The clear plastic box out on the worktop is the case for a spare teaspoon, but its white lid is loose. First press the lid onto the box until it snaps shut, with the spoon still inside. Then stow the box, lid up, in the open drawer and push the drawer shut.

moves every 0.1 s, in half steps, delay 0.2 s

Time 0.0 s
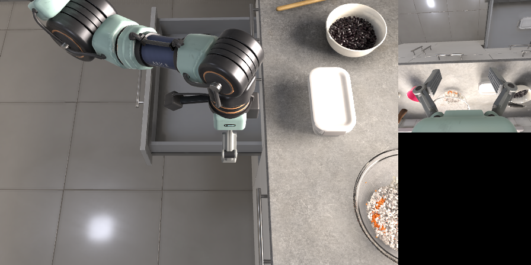C566 R507682332500600500502500600096e445648369

hold
B501500505
B503500518
B505500535
B508500551
B510500562
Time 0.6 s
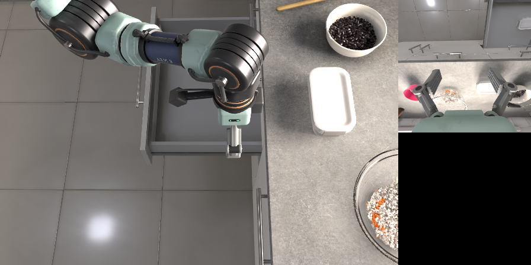C566 R510682336500600500498500600096e446648370

B510500566
B510500564
B509500559
B507500549
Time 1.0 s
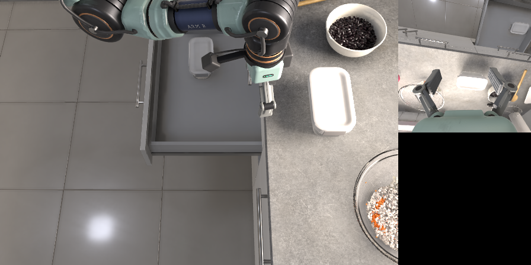C566 R523682357500600500480500598096e454648379

B505500532
B502500514
hold
hold
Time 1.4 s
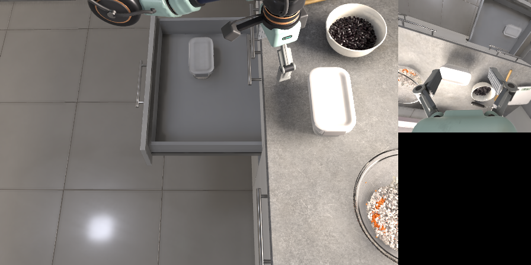C566 R531682374500600500468500595096e459648388

hold
hold
hold
R500508500e500508500
R500522500e500522500
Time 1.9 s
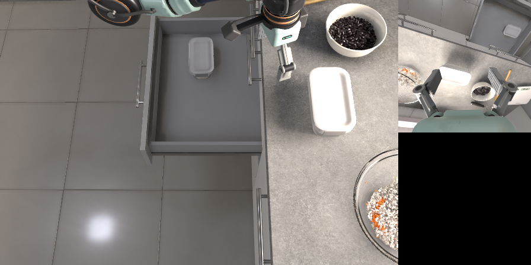C566 R530682374500600500468500595096e459648388

R500538500e500536500
R500550500e497544501
R500552500e497546501
R500548500e498544499
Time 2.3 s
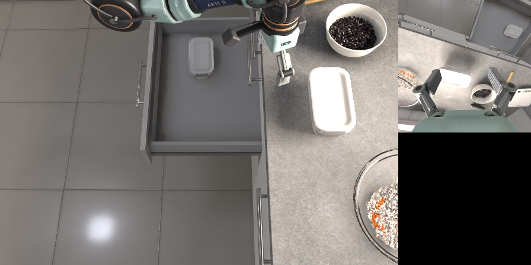C566 R530688374500600500468500595096e459652388

R500542500e500542500
R500540500e500540500
R500538500e500540500
R500532500e502540501
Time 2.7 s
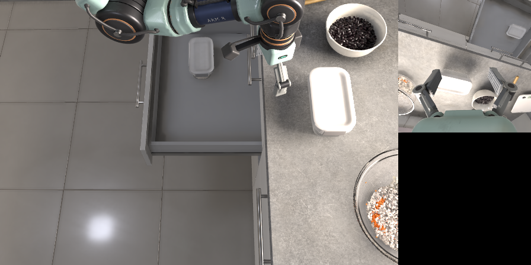C566 R530699374500600500468500595096e458662388

R500518500e504530499
hold
hold
hold
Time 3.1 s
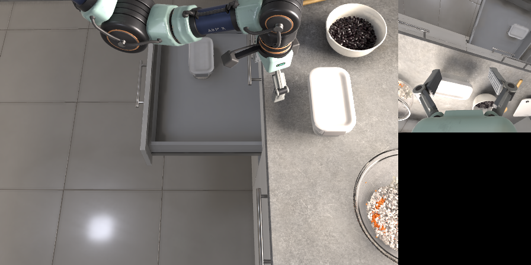C566 R530704374500600500468500595096e459670388

hold
R502502501500500500460
R513504498501504496460
R532508498501508490460
R559514494503516480460
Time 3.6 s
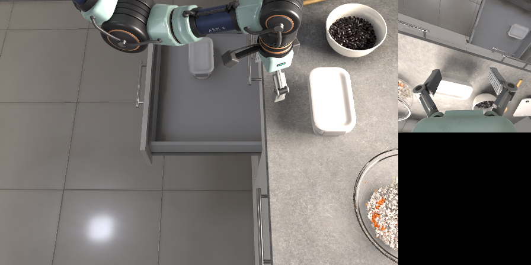C566 R530704374500600500468500595096e459670388

R582520494503520472460
R596522492504524468460
R599524493505526466460
R600522491505526466465
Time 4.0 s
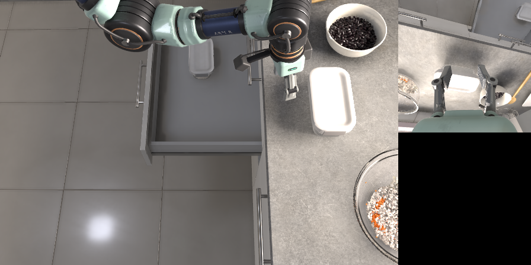C566 R542707373513599501478502598050e462667387

R591520493504524468500
R568514493502518475500
R546510496502512482500
R524504497
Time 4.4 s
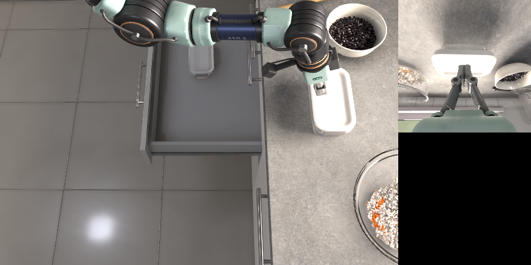C566 R563712371534594501496501600000e468661386

hold
hold
hold
R502512501
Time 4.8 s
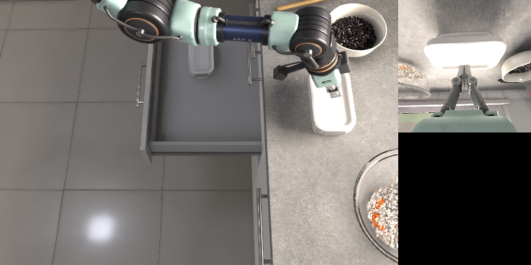C566 R569713371541591499502500600000e470659386

R503524503
R503530503
R501530503
R499530502
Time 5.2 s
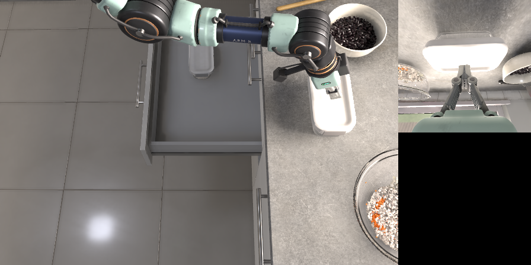C566 R569716371542591499502500600000e470659386

R495530503
R492540504
R491548503
hold
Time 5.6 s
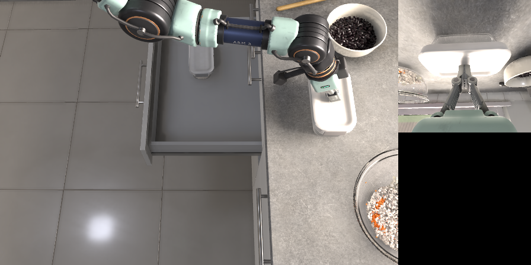C566 R570719371542591499502500600000e470658386

R491550503
hold
hold
R495526503
R497502501500500500540
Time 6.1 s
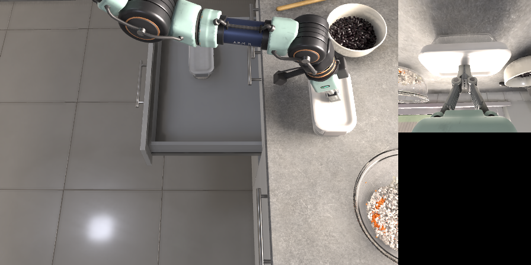C566 R570719371542591499502500600000e470659386

R496480499500500500540
R492462497500500500540
R497468497500500500540
R498490499500500500540
